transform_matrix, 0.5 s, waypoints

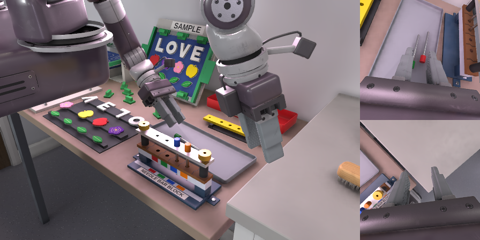R 227 -440 983, 19 -28 -94, -52 -84 15, 42. L 378 -114 849, -5 -79 -61, -99 -3 13, 28. Base. Camera -152 -597 1239, 66 58 -48, 66 -75 1
right matrix: 0.835 -0.517 0.189 0.227 -0.459 -0.843 -0.279 -0.440 0.304 0.145 -0.942 0.983; gripper: 0.042
left matrix: 0.122 -0.991 -0.052 0.378 -0.613 -0.034 -0.790 -0.114 0.781 0.128 -0.611 0.849; gripper: 0.028
base: 0.000 0.000 0.000

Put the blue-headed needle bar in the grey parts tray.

right matrix: 0.834 -0.517 0.190 0.227 -0.459 -0.844 -0.278 -0.440 0.305 0.145 -0.941 0.983
left matrix: 0.899 -0.437 -0.039 0.337 -0.329 -0.612 -0.719 -0.152 0.291 0.659 -0.693 0.926
